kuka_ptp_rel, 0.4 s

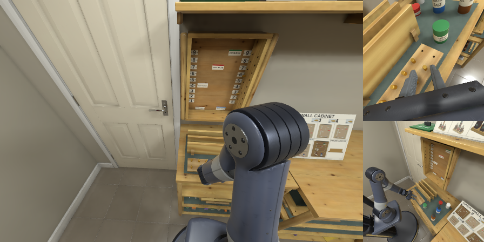R joints -32 30 128 -92 40 -30, 406 50 931, 60 -38 -70, -54 -84 0, 31. Torso joints 528. Base. Camera 22 176 1563, 73 20 -65, 26 -97 0

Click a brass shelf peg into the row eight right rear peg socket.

PTP_REL {A1 2.22, A2 3.76, A3 -0.92, A4 -5.47, A5 -0.47, A6 4.45}
GRIP(19.5)
